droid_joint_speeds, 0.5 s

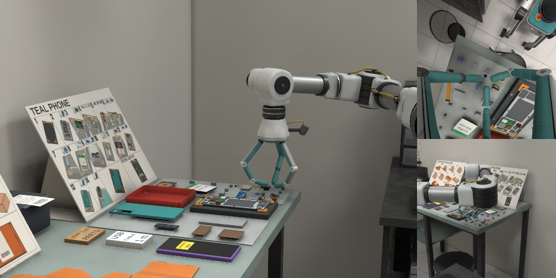R joints 108 67 -88 112 -86 96 140, 492 -272 8, 0 0 -100, 8 100 0, 20, tips 0 -17 167, 14 8 168, -14 8 167. Torso joints 187. Base. Camera 153 1343 476, 30 -93 -19, -95 -30 0

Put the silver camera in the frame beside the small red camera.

[-0.04, 0.01, -0.01, 0.01, -0.03, -0.04, 0.00, 0.89, 0.000, 0.000, 0.000, 0.000, 0.000, 0.000, 0.000, 0.000, 0.000, 0.000, 0.000, 0.000, 0.000]
